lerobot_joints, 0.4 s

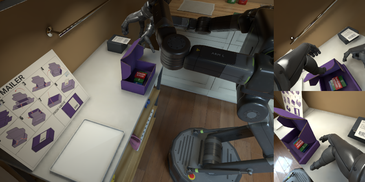R joints 58 32 -46 61 92 -72 9, 572 -158 914, -42 57 -71, 90 38 -23, 96, tips 15 -12 123, 23 106 124, 6 106 125, -10 40 66, -22 39 59. L joints 92 3 -75 70 46 -85 63, 607 -61 1084, 10 0 -99, -99 1 -10, 57, tips 15 -10 125, 21 -82 125, 4 -82 125, -12 -83 122, -27 -82 110. Torso joints 311. Base. Camera 290 770 1539, 23 -67 -70, -94 -35 2
{"right_j1.pos": 58.5, "right_j2.pos": 32.1, "right_j3.pos": -45.5, "right_j4.pos": 61.4, "right_j5.pos": 92.3, "right_j6.pos": -72.0, "right_j7.pos": 8.6, "right_grip.pos": 100, "right_thumb_x.pos": 15.4, "right_thumb_y.pos": -11.8, "right_thumb_z.pos": 123.1, "right_index_x.pos": 23.2, "right_index_y.pos": 105.9, "right_index_z.pos": 124.0, "right_middle_x.pos": 5.9, "right_middle_y.pos": 106.4, "right_middle_z.pos": 125.4, "right_ring_x.pos": -10.2, "right_ring_y.pos": 40.5, "right_ring_z.pos": 65.8, "right_little_x.pos": -21.7, "right_little_y.pos": 39.2, "right_little_z.pos": 59.3, "left_j1.pos": 91.6, "left_j2.pos": 2.7, "left_j3.pos": -74.9, "left_j4.pos": 70.0, "left_j5.pos": 45.9, "left_j6.pos": -85.0, "left_j7.pos": 62.8, "left_grip.pos": 59, "left_thumb_x.pos": 15.3, "left_thumb_y.pos": -10.1, "left_thumb_z.pos": 124.7, "left_index_x.pos": 20.9, "left_index_y.pos": -81.6, "left_index_z.pos": 125.3, "left_middle_x.pos": 3.9, "left_middle_y.pos": -81.9, "left_middle_z.pos": 125.3, "left_ring_x.pos": -12.2, "left_ring_y.pos": -82.6, "left_ring_z.pos": 121.7, "left_little_x.pos": -27.4, "left_little_y.pos": -82.5, "left_little_z.pos": 109.8, "t1.pos": 310.7, "forward.pos": 0.0, "left.pos": 0.0, "turn_left.pos": 0.0}

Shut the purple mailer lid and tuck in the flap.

{"right_j1.pos": 57.7, "right_j2.pos": 27.9, "right_j3.pos": -46.6, "right_j4.pos": 58.9, "right_j5.pos": 90.0, "right_j6.pos": -68.7, "right_j7.pos": 8.9, "right_grip.pos": 100, "right_thumb_x.pos": 15.4, "right_thumb_y.pos": -11.3, "right_thumb_z.pos": 123.6, "right_index_x.pos": 22.8, "right_index_y.pos": 105.1, "right_index_z.pos": 124.5, "right_middle_x.pos": 6.0, "right_middle_y.pos": 106.0, "right_middle_z.pos": 125.0, "right_ring_x.pos": -9.9, "right_ring_y.pos": 40.0, "right_ring_z.pos": 66.1, "right_little_x.pos": -21.5, "right_little_y.pos": 39.2, "right_little_z.pos": 59.3, "left_j1.pos": 91.3, "left_j2.pos": 1.9, "left_j3.pos": -75.1, "left_j4.pos": 68.9, "left_j5.pos": 45.5, "left_j6.pos": -84.4, "left_j7.pos": 62.8, "left_grip.pos": 42, "left_thumb_x.pos": 15.3, "left_thumb_y.pos": -19.0, "left_thumb_z.pos": 124.7, "left_index_x.pos": 20.9, "left_index_y.pos": -73.3, "left_index_z.pos": 125.3, "left_middle_x.pos": 3.9, "left_middle_y.pos": -73.5, "left_middle_z.pos": 125.3, "left_ring_x.pos": -12.2, "left_ring_y.pos": -74.2, "left_ring_z.pos": 121.7, "left_little_x.pos": -27.3, "left_little_y.pos": -75.6, "left_little_z.pos": 109.1, "t1.pos": 310.7, "forward.pos": 0.0, "left.pos": -0.1, "turn_left.pos": 0.0}
